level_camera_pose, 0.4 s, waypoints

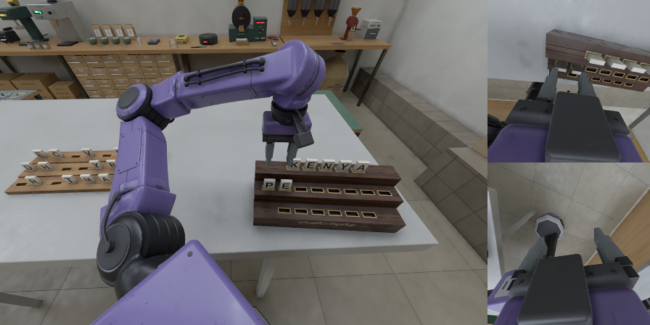R 636 172 -180, 0 100 0, 58 0 -82, 94. L 89 324 326, 0 100 0, 100 0 -4, 42. Base. Head 45 46. Camera 1558, 0 72 70, 100 0 0
R659543205500600500558500418094 L522581331500600500600500496042 B500500500 E500500

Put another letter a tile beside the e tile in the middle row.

L485587353500600500600500498042 E499500
